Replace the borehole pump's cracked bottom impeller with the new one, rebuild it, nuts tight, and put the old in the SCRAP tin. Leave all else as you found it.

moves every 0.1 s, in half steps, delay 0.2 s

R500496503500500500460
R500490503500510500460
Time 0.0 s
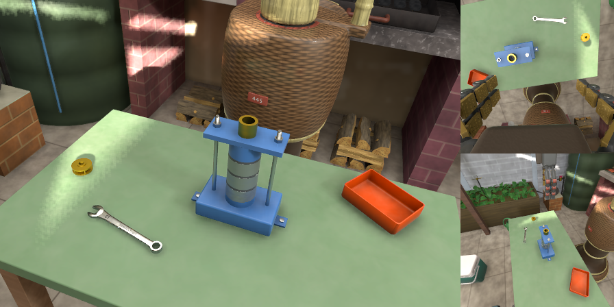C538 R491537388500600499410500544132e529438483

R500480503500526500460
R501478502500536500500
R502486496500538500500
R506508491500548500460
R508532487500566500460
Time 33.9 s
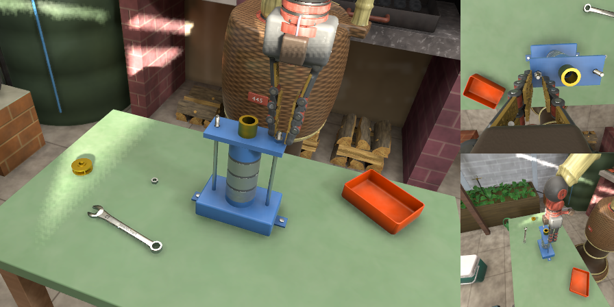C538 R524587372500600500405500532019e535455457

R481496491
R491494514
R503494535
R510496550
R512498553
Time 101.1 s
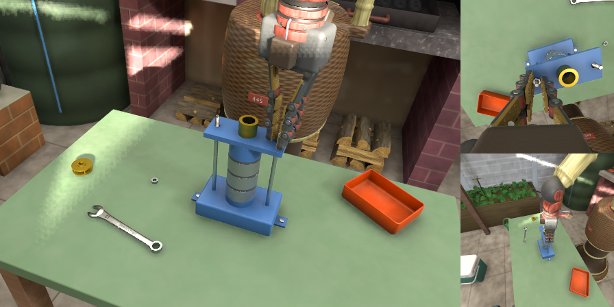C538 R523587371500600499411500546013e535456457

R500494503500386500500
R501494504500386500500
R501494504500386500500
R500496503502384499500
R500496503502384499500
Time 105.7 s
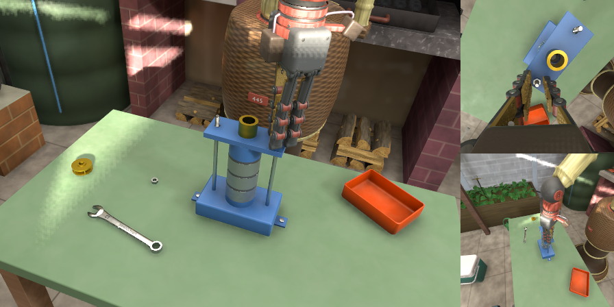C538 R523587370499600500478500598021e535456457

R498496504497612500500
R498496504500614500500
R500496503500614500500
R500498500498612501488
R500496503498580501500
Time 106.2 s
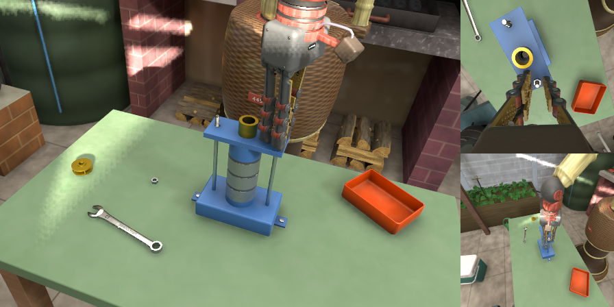C538 R522587371499600500574501568021e535456457

R500496503500534500500
hold
hold
hold
hold
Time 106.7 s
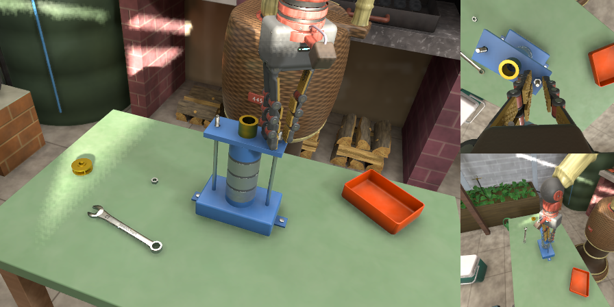C538 R523587370499600500596501528016e535456456

hold
hold
R497496502498468501497
R497496502500422500497
R497496502500394500505
R495496504500386500500
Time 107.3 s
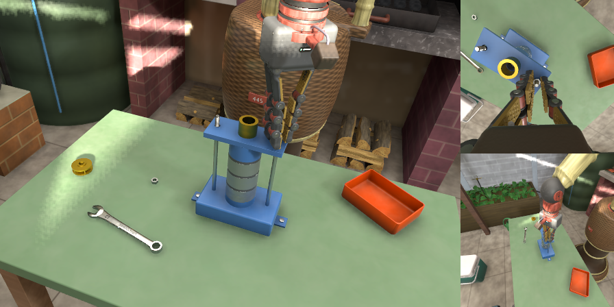C538 R523587370499600500593501536012e535456456

R497496502500384500500
R498494501500384500500
R500494500500384500500
R501494502500384500500
R502494503500384500500
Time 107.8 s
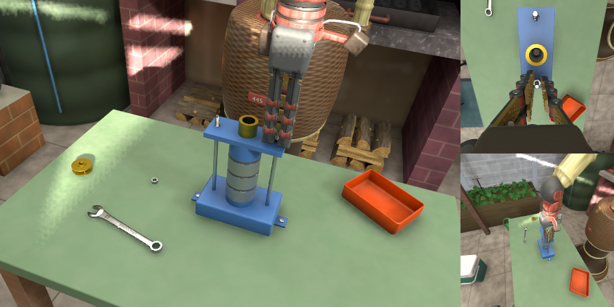C538 R522587371500600500520500598013e535456456

R504494505500384500500
R501494504500384500500
R500494503502386499500
R498494501502386499500
R498494501500386500500
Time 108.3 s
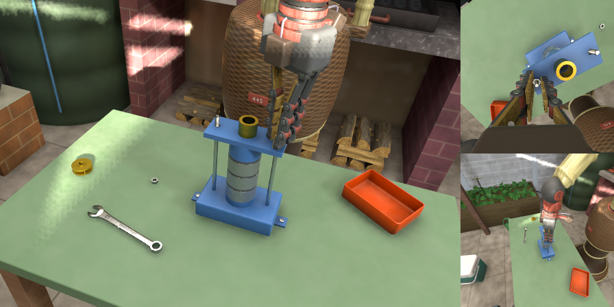C538 R523587371499600499424500565012e535456457

R498494504500386500500
R499494506500386500500
R499494506502386499500
R498494504502386499500
R500494503501386502500
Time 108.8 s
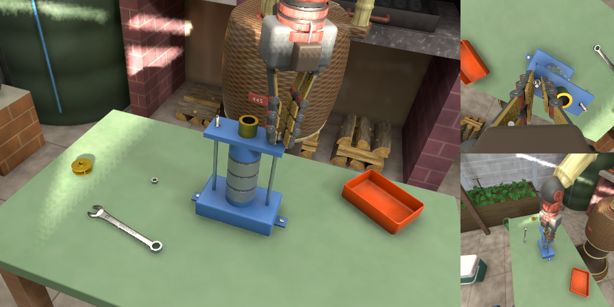C538 R523587370499600499406499467012e535456457

R498494504500386500500
R498496504500386500500
R496494505500386500500
R496494505501386502500
R498494504501386502500
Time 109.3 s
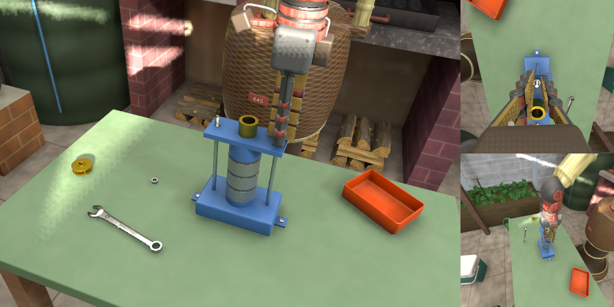C538 R523587370500600499481499402013e535456457

R498496504500386500500
R495496504500386500500
R495494504500418500500
R494494502500462503500
R494494499
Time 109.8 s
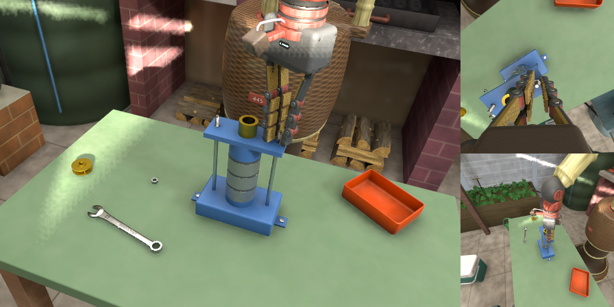C538 R523587371500600499575499434013e535456457

R494494499
R500496503500500500500
hold
hold
hold
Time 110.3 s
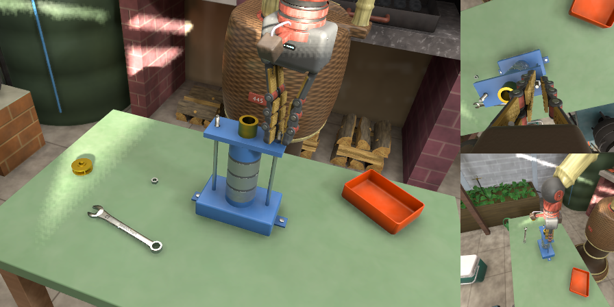C538 R523587371500600500585500447013e535456457

hold
R500496503
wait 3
R500496503500500500510
R496494501500500500508
R494494499
R494494499498502501500
hold
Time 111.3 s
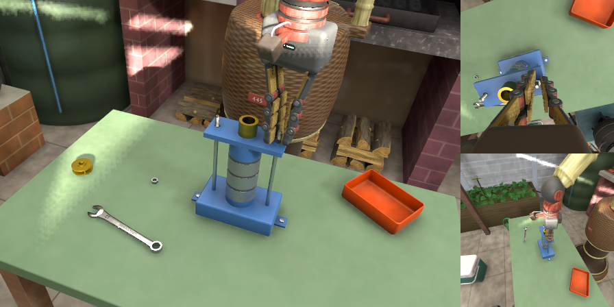C538 R523587371500600500585500447013e535456457

hold
R494494499500516500500
R496496498498560501500
R496496498498598501500
R497496502498612501500
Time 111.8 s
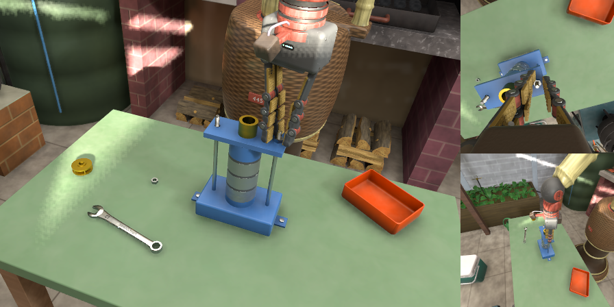C538 R523587371500600500579500439020e535456456

R499498506500612500500
R502496506500614500500
R501496504500614500500
R500496503498614501500
R498498501498614501500
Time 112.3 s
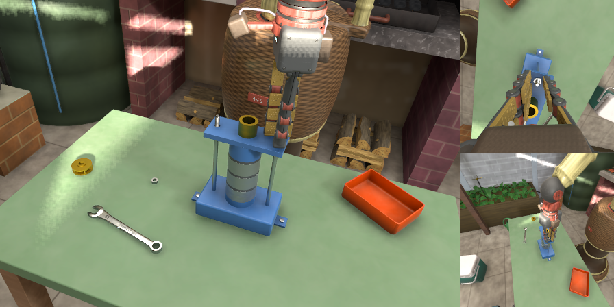C538 R523587371500600500488500401021e535456456

R500496503500612500500
R500496503500612500500
R498498501500614500500
R500498503500614500500
R498496504498614501500
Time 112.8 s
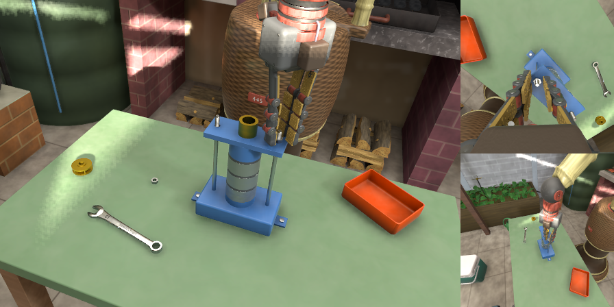C538 R523587370499600500408499460021e535456456

R498496504498614501500
R500496503499612498500
R500496503499612498500
R500496503500614500500
R500496503498614501500
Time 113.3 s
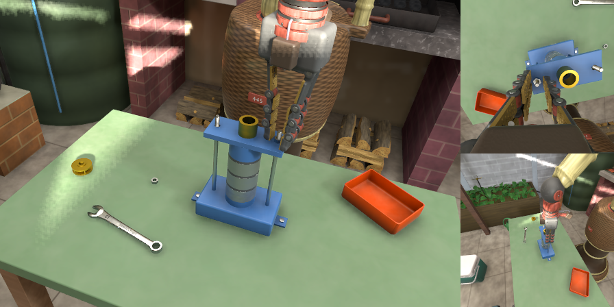C538 R523587370500600500420500560021e535456456

R500496503498614501500
R498496504500614500500
R498496504500612500500
R500498503498612501500
R500498503498614501500
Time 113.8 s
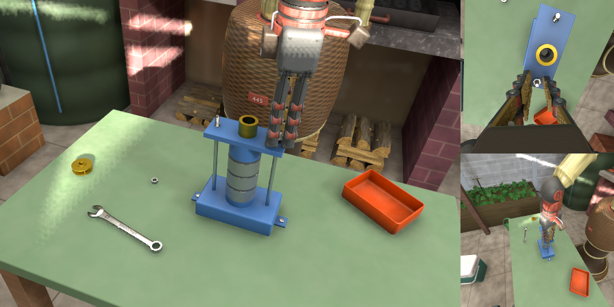C538 R523587370499600500512500599021e535456456

R500496503497614500500
R500496503499614498500
R500496503500596500488
R500496503500552500500
R500496503500516500500
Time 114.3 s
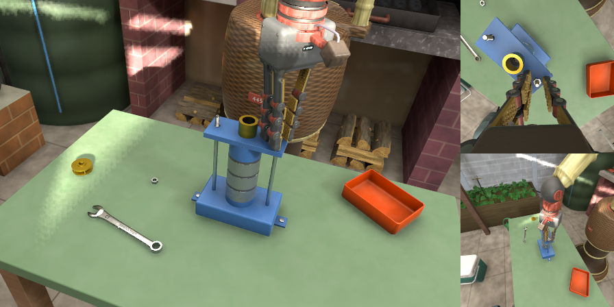C538 R523587370500600499588501548021e535456457

hold
hold
hold
hold
hold
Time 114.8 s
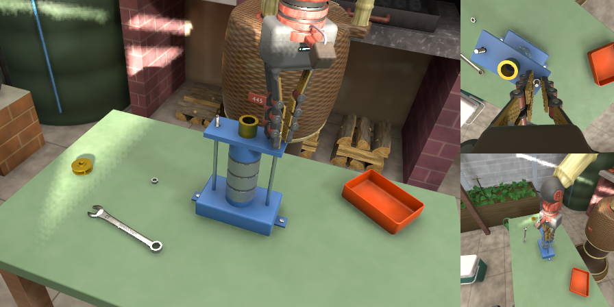C538 R523587371500600500596500527012e535456456

R497496502498482501497
R497496502498440501497
R497496502500402500505
R497496502500388500500
R498496504500386500500
